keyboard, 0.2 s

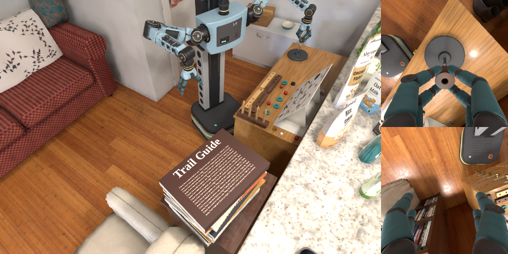R -78 980 1109, 0 100 0, 86 0 51, 112, tips 19 -66 131, 19 66 131, -19 66 131, -19 -66 131. L 776 1132 1754, 1 100 0, 100 -1 2, 8, tips 20 12 129, 19 -12 130, -19 -11 130, -19 12 130. Base. Camera 1972, -6 77 63, 100 8 0

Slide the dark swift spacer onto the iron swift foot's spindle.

L> f5 w2 x8
